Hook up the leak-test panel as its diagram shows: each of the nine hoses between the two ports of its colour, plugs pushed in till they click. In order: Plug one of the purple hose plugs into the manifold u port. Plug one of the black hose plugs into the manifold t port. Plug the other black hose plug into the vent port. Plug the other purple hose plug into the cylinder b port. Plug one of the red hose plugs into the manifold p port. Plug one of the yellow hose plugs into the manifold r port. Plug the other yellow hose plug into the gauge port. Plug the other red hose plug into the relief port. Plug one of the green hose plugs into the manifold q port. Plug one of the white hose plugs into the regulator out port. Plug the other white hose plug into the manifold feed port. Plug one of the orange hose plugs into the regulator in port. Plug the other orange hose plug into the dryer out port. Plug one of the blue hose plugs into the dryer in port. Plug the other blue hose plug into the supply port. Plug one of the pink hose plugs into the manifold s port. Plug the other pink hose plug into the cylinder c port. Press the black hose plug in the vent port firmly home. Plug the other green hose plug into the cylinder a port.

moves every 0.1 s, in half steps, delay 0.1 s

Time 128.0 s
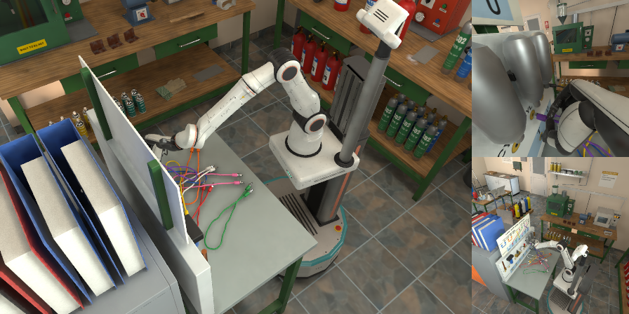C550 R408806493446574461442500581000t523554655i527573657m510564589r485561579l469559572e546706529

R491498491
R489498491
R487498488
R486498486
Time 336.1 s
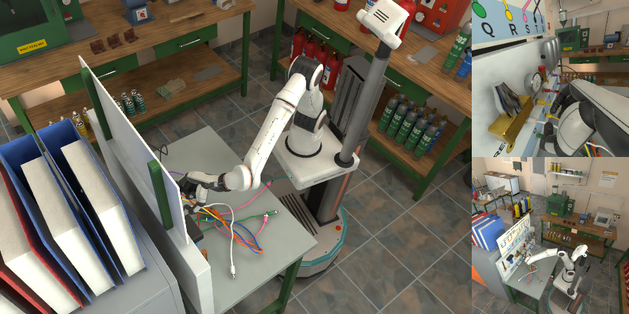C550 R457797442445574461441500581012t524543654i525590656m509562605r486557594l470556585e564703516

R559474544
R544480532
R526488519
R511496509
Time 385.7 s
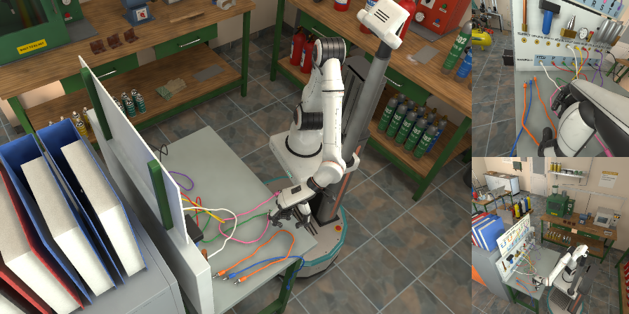C550 R557827435499593464400500503028t523532655i523601656m508562605r486557594l470556584e585696535

hold
hold
hold
hold
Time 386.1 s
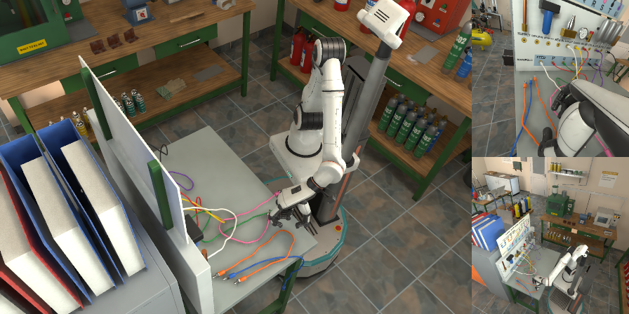C550 R557827435499593464400500504028t523532655i523601656m508562605r486557594l470556584e585696535

hold
hold
hold
hold
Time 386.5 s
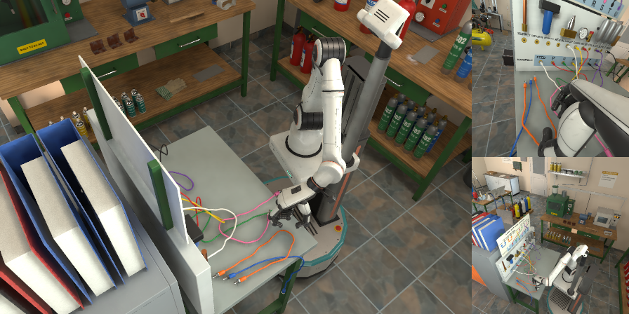C550 R557827435499593464400500504028t523532655i523601656m508562605r486557594l470556584e585696535

hold
hold
hold
hold
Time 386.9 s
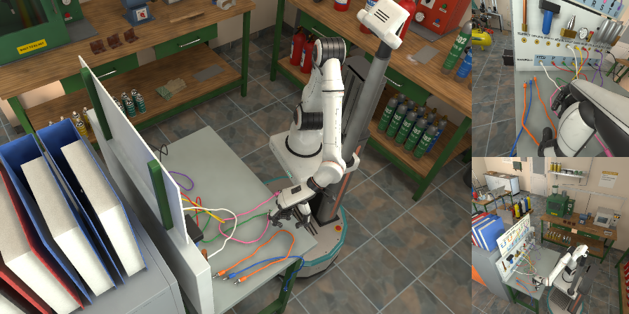C550 R557827435499593464400500504028t523532655i523601656m508562605r486557594l470556584e585696535

hold
hold
hold
hold
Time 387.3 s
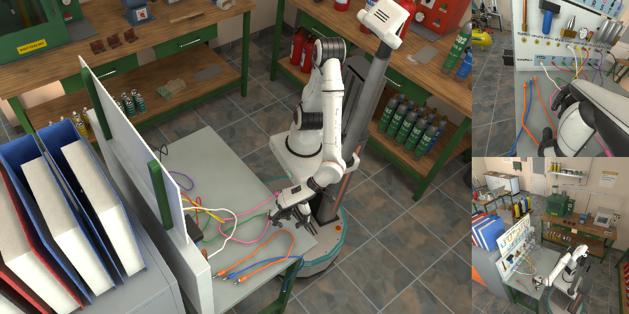C550 R557827435499593464400500504028t523532655i523601656m508562605r486557594l470556584e585696535

hold
hold
hold
hold
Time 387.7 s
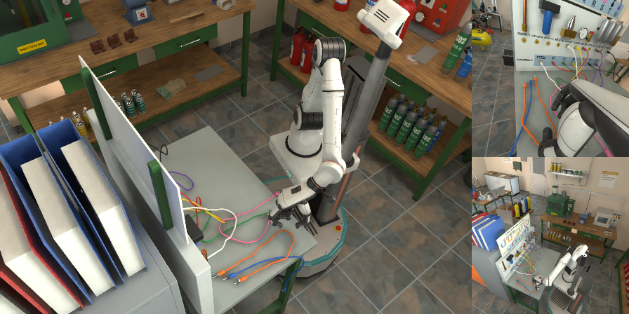C550 R557827435499593464400500504028t523532655i523601656m508562605r486557594l470556584e585696535

hold
hold
R487506490500506500500t501507500i501495500
R477512479498512502500i501490500
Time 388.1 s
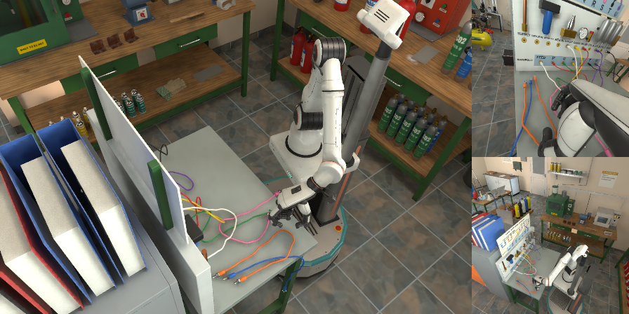C550 R556827435499593464400500504028t523532655i523601656m508562605r486557594l470556584e585696535

R473514474496518503500t501506500i501490500
R473512474494526503500t500503500i500495500
R473512472492530503500i500497500
R473514472491532505500t500502500
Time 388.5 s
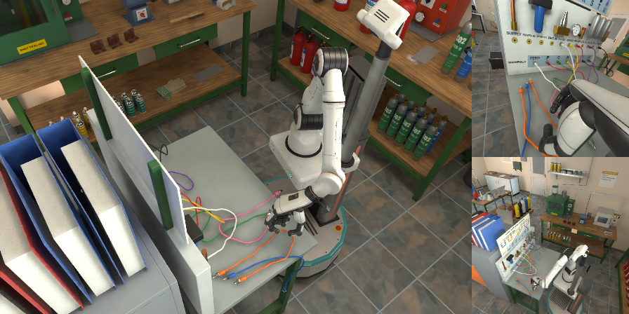C550 R550830428491592462402499520016t524540655i524592657m508562605r486557594l470556584e585698524

R473516472493532505500t500502500
R475516473493532505500t500500499i500498499
R473514472491532505500t501504498i501493497m500500498r500500498l500500499
R473514472491532505500t501500500i500499500m500500501r500500501l500500501
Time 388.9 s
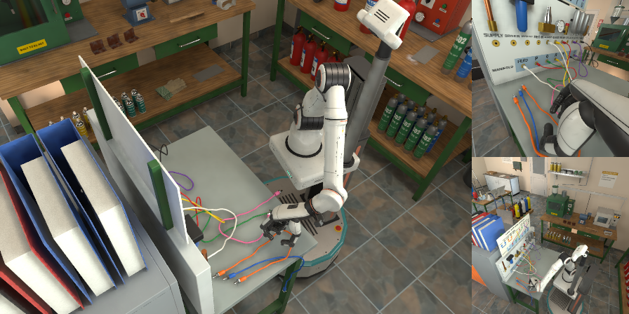C550 R544834422478589461410497544014t524541654i525591656m508562605r486557594l470556584e586703509

R473514474493532505500t501506499i501495498m500500498r500500498l501500499
R473514472493532505500t500500501i500502501m500500502r500500501l501500501
R474514470492532503500
R473516472492530503500
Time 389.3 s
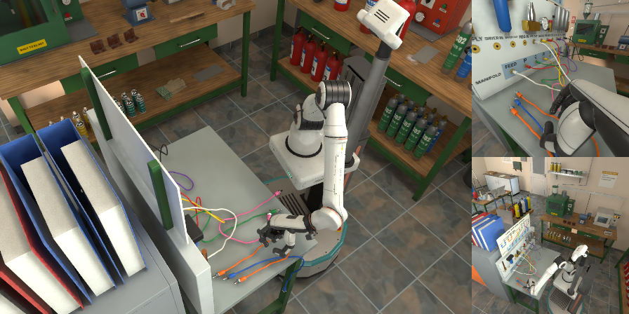C550 R537837415465586463424498565009t525545654i525588656m509561604r486557593l470556584e586710496

R473516474493528505500
R475514475494524503500
R477510477494516501500
R480508481496508501500
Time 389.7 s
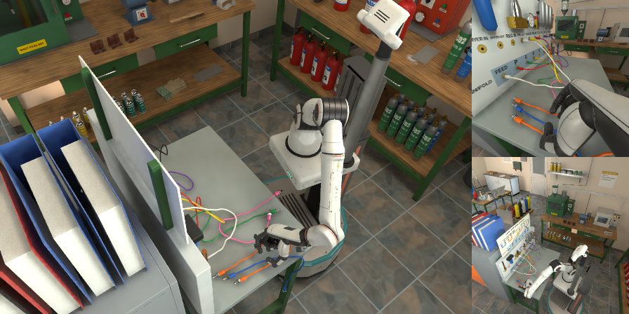C550 R531840409456584467439500580011t525543654i525590656m509561606r486557594l470556584e584719485

R489504491
R496500497500500500500
hold
hold
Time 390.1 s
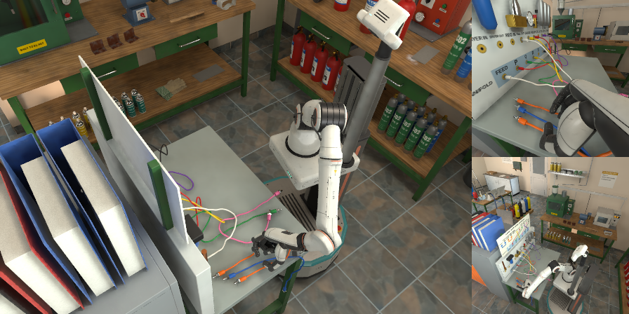C550 R529841407455583468441500581011t525543654i525590656m509561606r486557594l470556584e583723482

hold
R489506492t500505500i500495500
R478512481t500504499i500497499m500500499r500500499l500500499
R471516476500502500500t500502500i500499500m500501500r500500499l500499500
R471516474i500498500
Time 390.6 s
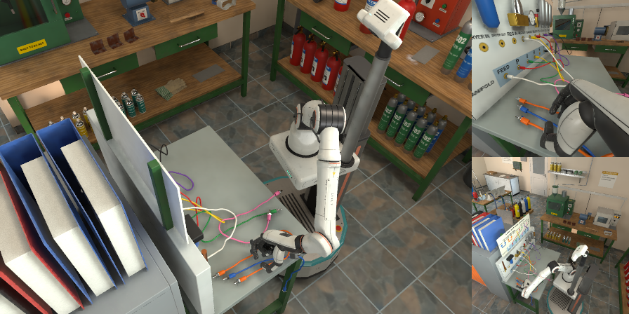C550 R526843405455583468441500581006t525547654i525587656m509561605r486557594l470556584e581725480

R473516476t500505498i501493498m500500497r500501497l500500498
R473516476t500499500i500499500m500500501r500500501l501500500
R475516479t500505498i500495498m500500499r500500499l501501499
R478518483t500499501i500502501m500500502r500500502l501500502
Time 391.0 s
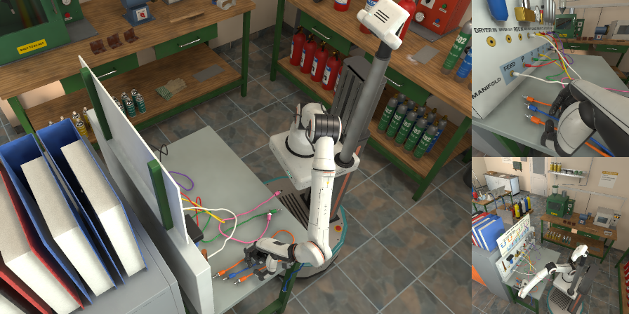C550 R520847399455583469442499582002t525549653i526583655m509561603r486557592l470555583e578731475

R487518490t500502500i500497499m500501500r500500499l500501500
R496518497t500498501i500502501m500500502r500500501l500500501
R500518500t500499501
R498516502m500500501r500500501
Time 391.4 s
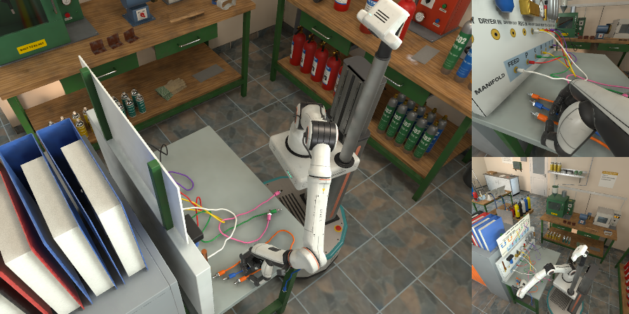C550 R517851396455583468442500582002t525550654i526583656m509562605r486557593l470556584e577736472

R498510502
hold
Ri499500501
hold
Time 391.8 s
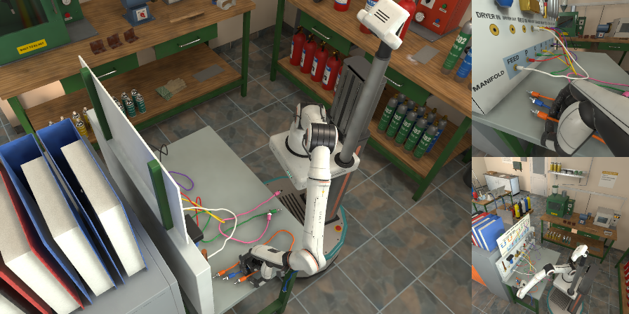C550 R517854396455583468442500582004t525548654i526585656m509562605r486557593l470556584e576737471

hold
Rt500505500i500496500
Ri501495500
Ri501495500
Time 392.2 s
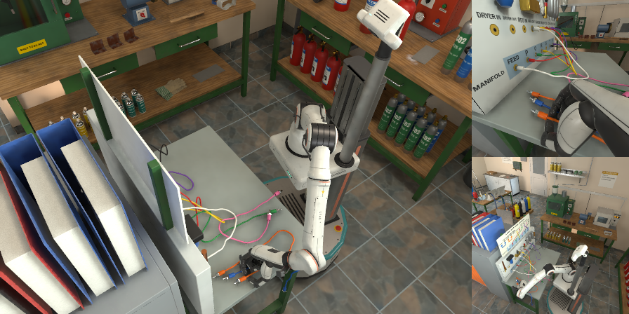C550 R517854396455583468442500581002t525549655i525584657m509561605r486557593l470556584e576737471

Rt500503500i501495500
Rt500503500i501495500
Rt500503500i500499500
Rt500504500
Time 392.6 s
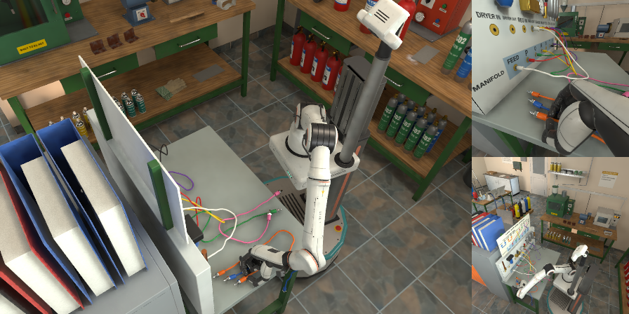C550 R517854396455583468442500581000t525554655i526579657m509561605r486557593l470556584e576737471

Rt499504500
Rt500504500
Rt500505499
Rt500505499
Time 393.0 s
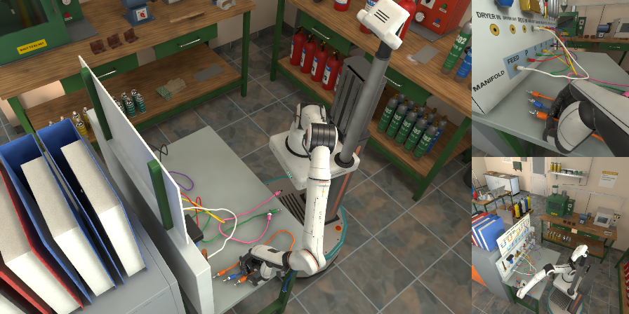C550 R517854395455583468442500581000t524557655i526580657m509562606r486557593l470556584e576737471

Rt500502498i500497498
Rt501507496i501491496m500500497r500500497l500500498
Rt502512492i502486492m500499495r500500496l501500496
R502500502t502515492i503484492r500500496
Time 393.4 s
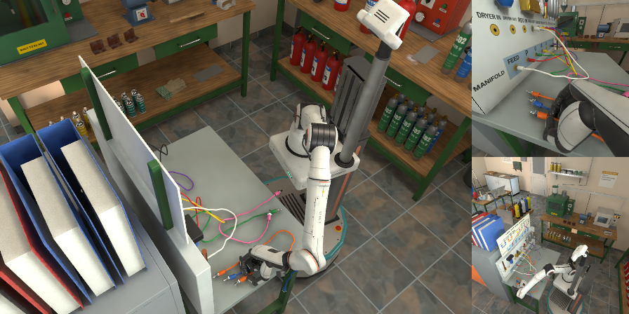C550 R516854395455583468442500581000t524558655i526580657m509562605r486557593l470556584e576737471

Rm500500495r500500496l501501496
Rm500500495r500500496l501501496
Rr500501496
Rm500500496r500501496l500501497
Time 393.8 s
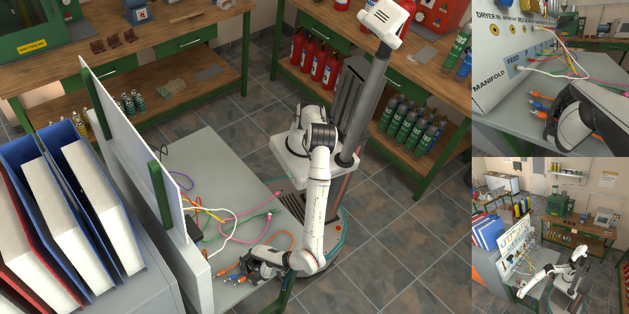C550 R517854396455583468442500581000t525558655i527578657m509561598r486557587l470557579e576737471

Rm500500496r500501496l500501497
Rm500500496r499501496l500501497
Rm500501496r499501497l500501497
Rr499502498
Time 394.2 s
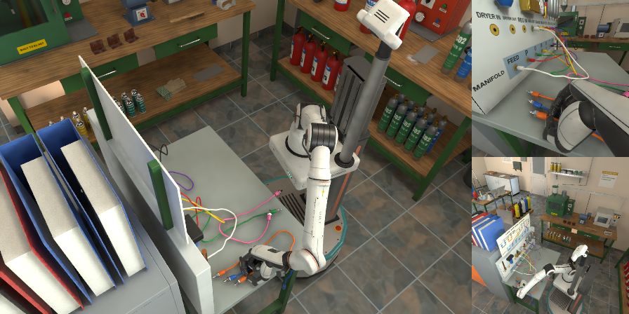C550 R517854395455583468442500581000t525558655i527578657m509561593r486558582l470558575e576737471

R500494502m500502498r500502498l500501498
R500480502m500502498
R500468502r500502499
R502464502t501510495i501490495r499502499
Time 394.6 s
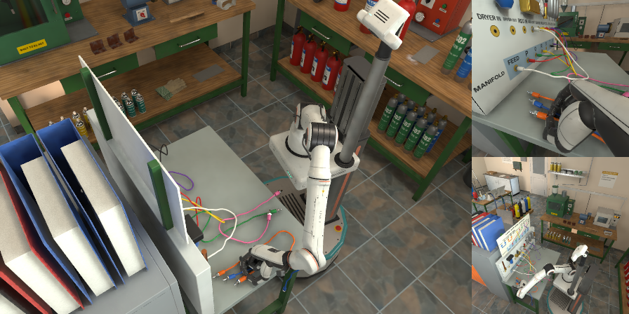C550 R517852395455583468442500581000t525558655i527578657m509563590r486560580l469559572e576736472

R502468502t501507496i501493496
Rt500508496i501492496
R500496502t501509495
Rt501510494i502491495
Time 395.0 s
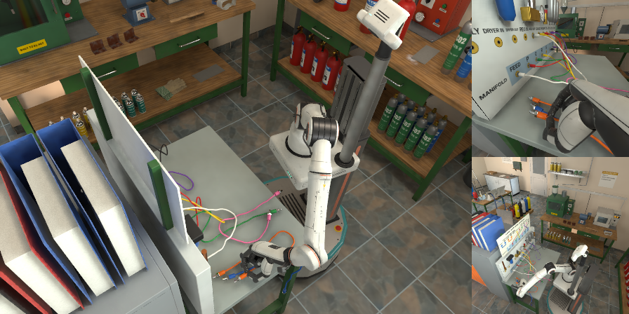C550 R517846396455583468442500581000t525558655i526578657m509564589r485561579l469559572e577733474

Rt501508496i502493496
Ri501493496
hold
hold
